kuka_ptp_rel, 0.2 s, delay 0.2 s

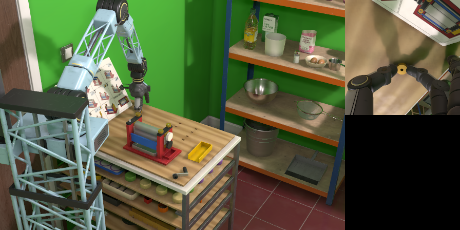R joints 5 56 2 94 -4 29 -10, 775 -37 36, 3 0 -100, 99 16 3, 18, tips 0 -23 175, 30 101 174, 0 18 177, -30 101 173. Torso joints 685. Base. Camera -1364 -823 1347, 83 23 -51, 27 -96 0

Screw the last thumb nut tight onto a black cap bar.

PTP_REL {A1 0.03, A2 -0.72, A3 0.03, A4 0.37, A5 0.02, A6 0.31, A7 -0.02}
GRIP(2.6)
SET_index({index_x 0.0, index_y -1.8, index_z 1.2})
